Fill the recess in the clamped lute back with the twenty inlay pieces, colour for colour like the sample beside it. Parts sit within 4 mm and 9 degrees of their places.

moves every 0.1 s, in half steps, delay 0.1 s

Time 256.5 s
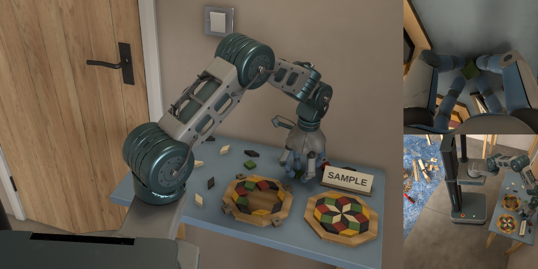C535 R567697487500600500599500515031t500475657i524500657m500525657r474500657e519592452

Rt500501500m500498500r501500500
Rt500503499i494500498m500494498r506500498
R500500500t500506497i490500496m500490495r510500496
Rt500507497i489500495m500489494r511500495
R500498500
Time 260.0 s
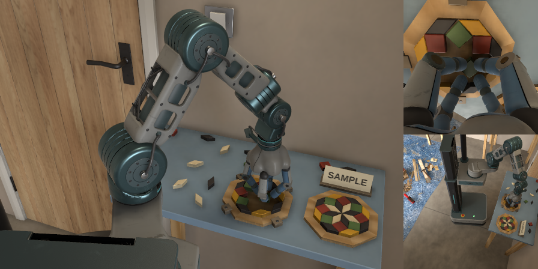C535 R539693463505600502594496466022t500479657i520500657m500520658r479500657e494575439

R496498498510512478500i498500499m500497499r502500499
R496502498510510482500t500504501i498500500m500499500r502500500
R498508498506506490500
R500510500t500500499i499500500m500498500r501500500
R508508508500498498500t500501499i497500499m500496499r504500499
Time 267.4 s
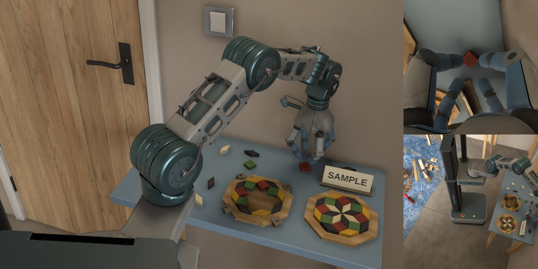C535 R574687497499600500599501513041t500471657i530500658m500530658r471500657e522595454

Rt500503499i498500499m500495498r502500499
Rt500501500i499500500m500498500r501500500
R498504500t500503499i495500498m500494498r505500498
R496530498t500505498i491500497m500491497r509500497
R494554496t500500501i499500501m500501501r500500501e502526510
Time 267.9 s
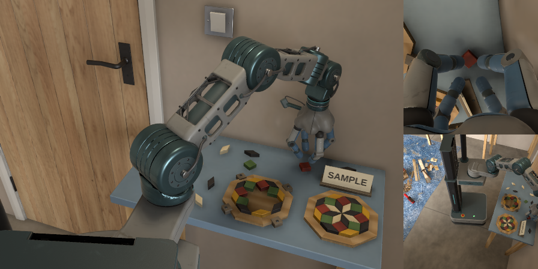C535 R574688497500600500599500513031t500474657i526500656m500524657r474500656e522595455

R496552498
R496534500500498498500t500502501i499500502m500500502r501500502
R498516500t500505500i496500501
R500506500t500502499i497500499m500497499r503500499
Rt500505498i492500497m500492497r508500497
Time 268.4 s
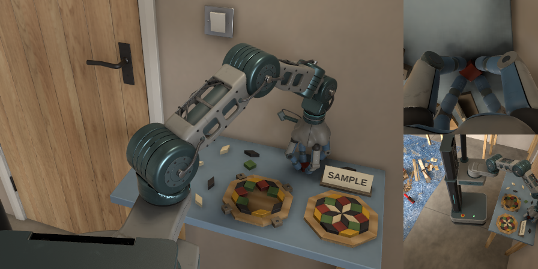C535 R573698496500600500599500514026t500478658i523500658m500523658r477500658e523600456

Rt500508497i488500495m500488495r512500495
Rt500507498i490500496m500490496r510500496
Rm500490496
R500496500t500506497
R500484500i490500495m500490495
R498470498
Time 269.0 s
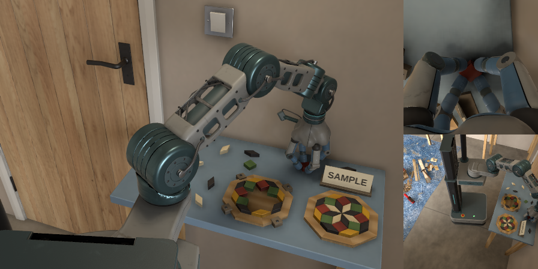C535 R573697496500600500599500514023t500479657i521500657m500521657r479500657e523600456

R486456486500496500500m500489495r510500495
R472452472500494500500
R457460457500492500500
R447474445500492502500
R441488439500492502500
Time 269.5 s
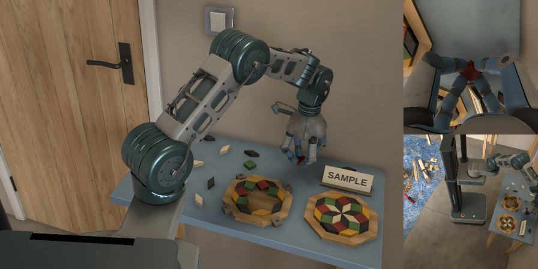C535 R566687489501600500598499518023t500479657i521500657m500521657r479500657e516589452

R439496439498492500500
R439500439498492500500
R441500439498492502500
R441498437498492502500
R441500439498492500500
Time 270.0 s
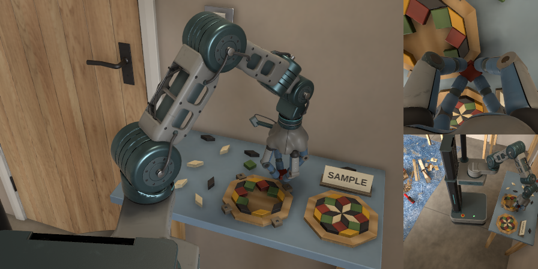C535 R550686473500600501597499526023t500479657i521500657m500521657r479500656e503578443

R443504443498492500500
R451510449498492502500
R468516464500492502500
R482518482500492502500
R492512494
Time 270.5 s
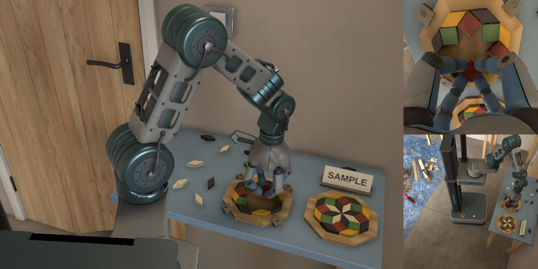C535 R538688460500600501594499533023t500479657i521500657m500521657r479500656e493572436

hold
hold
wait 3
R502500498
hold
hold
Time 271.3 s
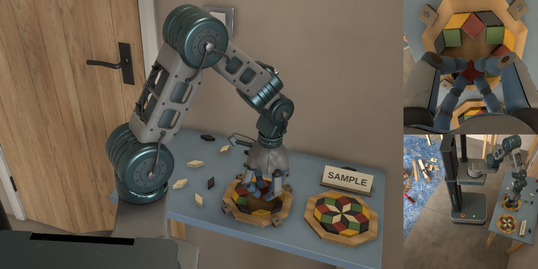C535 R538690460500600500594500534023t500479657i521500657m500521657r479500656e494572436

hold
R500516500i491499496m500490496r509499496
R498532500500502498500t500504498i493499497m500493497r506499497
R498534500t500503499i495499498m500494498r505499498
R498524500t500502500i497499499m500496499r503499499
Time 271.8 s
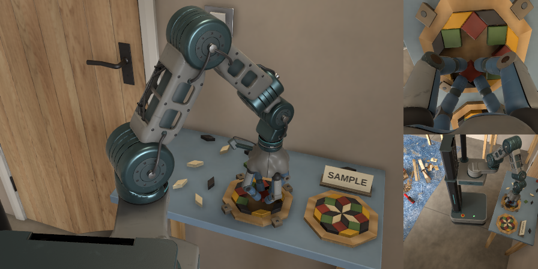C535 R538693459500600500594500534023t500479657i521500657m500521657r479500657e496573437

R500512500t500501500i499500500m500498500r501500500
Rt500499500i501500500m500501500r499500500
Rt500497499i503500499m500503499r497500499
Rr498500499
Ri502500500
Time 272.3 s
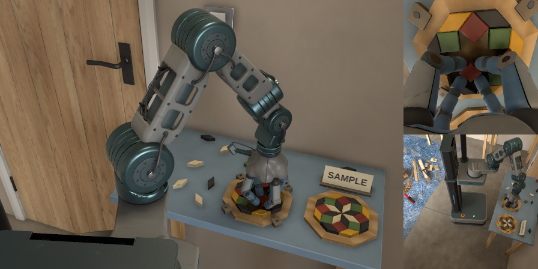C535 R537696459501600500594499533027t500477657i523500657m500523657r477500657e498575438

R500496500t500504501i497500501m500496501r502500501
R500484500498500496500t500508501i497500501m500497501r507500501
R498476502494500490500t500503501i496500500m500496500r503500501
R496480502492500484500t500504500i495500500m500495500r504500500
R496490502490498480500i495500500r503500500
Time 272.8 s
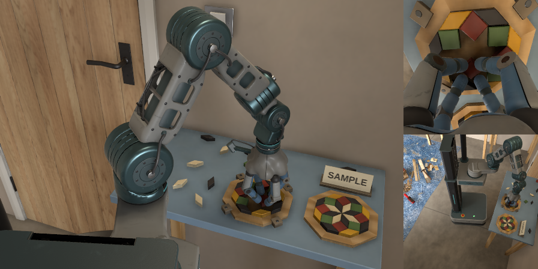C535 R538693460504600498594497533021t500481657i522500657m500521658r480500657e494573438

R496498502490498478500t500503499i498500499m500497499r503500499
R496504502492498480500t500501500i498500500m500498500r502500500
R498508502494500488500t500502499i497500499m500497499r502500499
R502510500r502500499
R510508500500496500500t500500501i500500501m500501500r500500501
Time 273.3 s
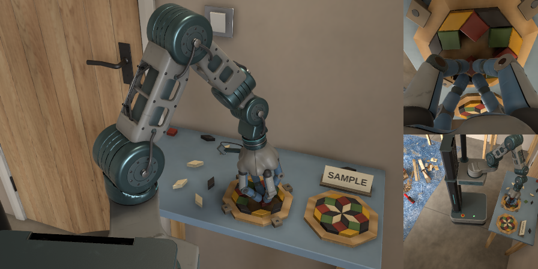C535 R537693460520598491592484535013t500484657i517500657m500516657r483500657e487573441

R520502498500492500500t500499501i501500501m500501501
R526502500500492500500
R528502500500494500500
R526502498500494500500t500498501
R524504496
